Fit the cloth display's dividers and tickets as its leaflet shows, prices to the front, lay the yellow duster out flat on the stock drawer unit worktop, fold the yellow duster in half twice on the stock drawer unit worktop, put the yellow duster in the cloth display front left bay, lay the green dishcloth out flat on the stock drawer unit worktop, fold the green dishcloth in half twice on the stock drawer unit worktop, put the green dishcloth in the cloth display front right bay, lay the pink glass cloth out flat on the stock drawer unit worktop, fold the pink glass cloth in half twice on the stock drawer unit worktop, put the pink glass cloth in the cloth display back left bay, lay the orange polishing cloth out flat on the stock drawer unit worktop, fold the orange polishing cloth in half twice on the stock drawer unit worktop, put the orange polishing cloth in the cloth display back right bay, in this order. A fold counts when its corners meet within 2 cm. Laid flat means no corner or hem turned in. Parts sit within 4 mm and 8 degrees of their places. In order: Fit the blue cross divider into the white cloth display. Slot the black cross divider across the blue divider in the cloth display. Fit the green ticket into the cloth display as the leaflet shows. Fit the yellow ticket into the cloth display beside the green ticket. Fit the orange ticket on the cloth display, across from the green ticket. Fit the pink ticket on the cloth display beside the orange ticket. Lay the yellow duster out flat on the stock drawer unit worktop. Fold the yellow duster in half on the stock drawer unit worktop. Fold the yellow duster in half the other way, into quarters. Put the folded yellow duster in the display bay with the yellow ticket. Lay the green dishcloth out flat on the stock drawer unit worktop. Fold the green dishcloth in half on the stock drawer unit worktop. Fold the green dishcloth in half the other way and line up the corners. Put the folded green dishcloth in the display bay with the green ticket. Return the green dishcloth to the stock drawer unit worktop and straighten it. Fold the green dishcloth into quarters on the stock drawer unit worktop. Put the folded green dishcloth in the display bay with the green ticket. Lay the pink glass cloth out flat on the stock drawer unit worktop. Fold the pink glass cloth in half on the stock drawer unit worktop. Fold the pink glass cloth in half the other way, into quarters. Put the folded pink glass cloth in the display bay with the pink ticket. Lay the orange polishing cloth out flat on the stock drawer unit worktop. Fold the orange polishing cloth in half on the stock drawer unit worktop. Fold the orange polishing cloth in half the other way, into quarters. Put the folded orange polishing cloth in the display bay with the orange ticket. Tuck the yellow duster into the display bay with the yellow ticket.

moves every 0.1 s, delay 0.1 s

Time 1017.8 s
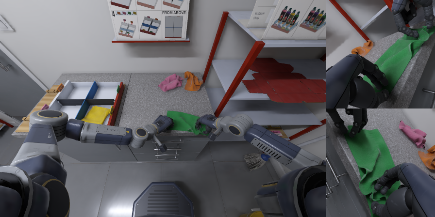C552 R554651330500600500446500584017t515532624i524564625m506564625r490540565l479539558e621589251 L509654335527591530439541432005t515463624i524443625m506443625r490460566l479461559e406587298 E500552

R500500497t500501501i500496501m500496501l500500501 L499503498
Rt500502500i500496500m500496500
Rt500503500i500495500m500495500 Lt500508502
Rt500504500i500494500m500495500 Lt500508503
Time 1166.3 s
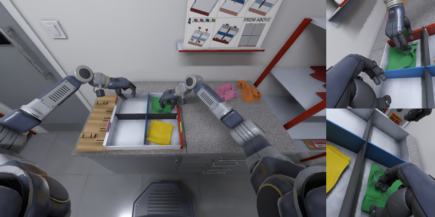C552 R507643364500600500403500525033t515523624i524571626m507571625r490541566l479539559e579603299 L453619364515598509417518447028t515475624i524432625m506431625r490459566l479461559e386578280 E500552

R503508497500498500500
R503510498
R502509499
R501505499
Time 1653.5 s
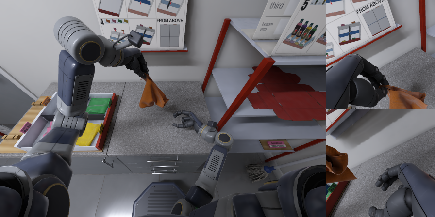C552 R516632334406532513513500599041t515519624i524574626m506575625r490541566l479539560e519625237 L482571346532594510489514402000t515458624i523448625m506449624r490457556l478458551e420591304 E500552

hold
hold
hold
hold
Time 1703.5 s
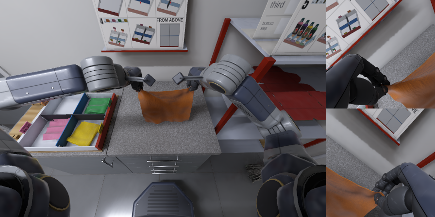C552 R530587344498598520493480598000t517546622i524556625m506552623r490543556l478542551e595588299 L474587343503598520488520403000t517455623i525448626m507450624r490457556l478459551e392545290 E500552

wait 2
Le501512504
Le502523507
Le503524507
hold
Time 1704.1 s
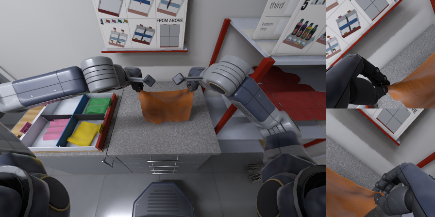C552 R530588344498598520493480598000t517546622i524556625m506552623r490543556l478542551e595589298 L474588343503598520488520403000t517455623i525448626m507450624r490457556l478459551e392554292 E500552

hold
hold
B499500500
B490500499
B475500499
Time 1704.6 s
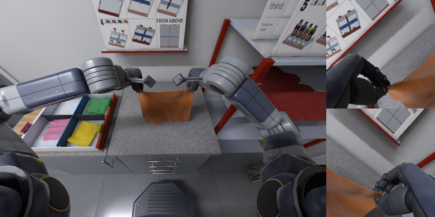C552 R530588344498598520493480598000t517546622i524556625m506552623r490543556l478542551e595589297 L474588343503598520488520403000t517455623i525448626m507450624r490457556l478459551e392554291 E500552

R500498494501500500500 B460500498
B451500498
B448501497
R500499499 B452501497
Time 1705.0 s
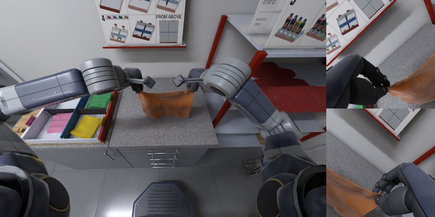C553 R530588342498598520493480598000t517546622i524556625m506552623r490543556l478542551e595589297 L474588342503598520487520403000t517455623i525448626m507450624r490457556l478459551e392554290 E500552

L500502505500499500500 B463500498
B478500499
hold
hold
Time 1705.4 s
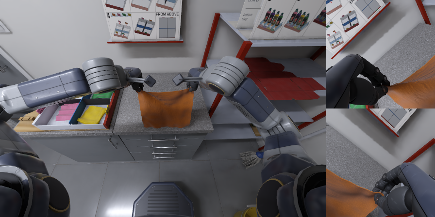C552 R529587345498598521493479598000t517546622i524556625m506552623r490543556l478542551e595589301 L474587345502598521488521403000t517455623i525448626m507450624r490457556l478459551e392554295 E500552

hold
hold
hold
hold
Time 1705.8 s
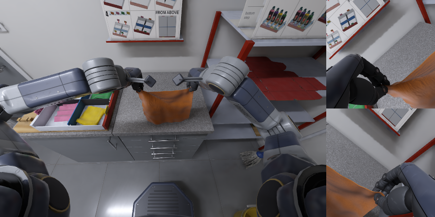C553 R530588344498598520493480598000t517546622i524556625m506552623r490543556l478542551e595589297 L474588343502598520488520403000t517455623i525448626m507450624r490457556l478459551e393554291 E500552

hold
hold
hold
hold
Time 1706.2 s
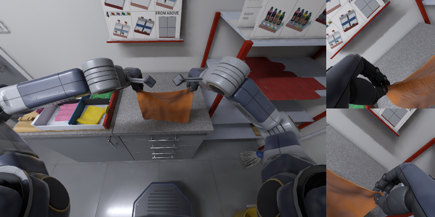C552 R530588344498598521493479598000t517546622i524556625m506552623r490543556l478542551e595589298 L474588344502598521488521403000t517455623i525448626m507450624r490457556l478459551e392554292 E500552

hold
hold
hold
hold
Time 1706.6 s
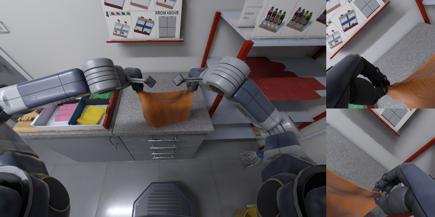C552 R530588344498598520493479598000t517546622i524556625m506552623r490543556l478542551e595589298 L474588343502598521488521403000t517455623i525448626m507450624r490457556l478459551e392554292 E500552

hold
hold
hold
hold
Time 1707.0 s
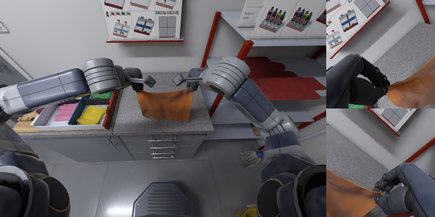C552 R530588344498598520493479598000t517546622i524556625m506552623r490543556l478542551e595589298 L474588344502598521488521403000t517455623i525448626m507450624r490457556l478459551e392554292 E500552

hold
hold
hold
hold
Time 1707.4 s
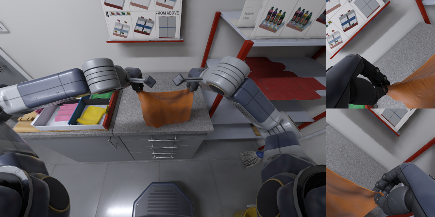C552 R530588344498598520493479598000t517546622i524556625m506552623r490543556l478542551e595589298 L474588343502598521488521403000t517455623i525448626m507450624r490457556l478459551e392554292 E500552

hold
hold
hold
hold
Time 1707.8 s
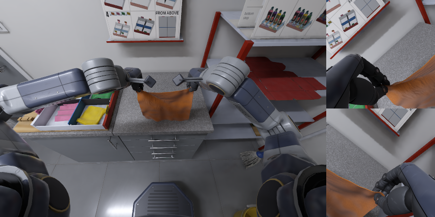C552 R530588344498598520493479598000t517546622i524556625m506552623r490543556l478542551e595589298 L474588343502598521488521403000t517455623i525448626m507450624r490457556l478459551e392554292 E500552

hold
hold
hold
hold
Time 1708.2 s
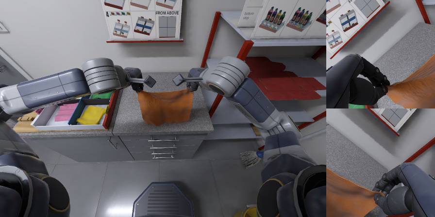C552 R530588344498598520493479598000t517546622i524556625m506552623r490543556l478542551e595589298 L474588343502598521488521403000t517455623i525448626m507450624r490457556l478459551e392554292 E500552

hold
hold
hold
hold
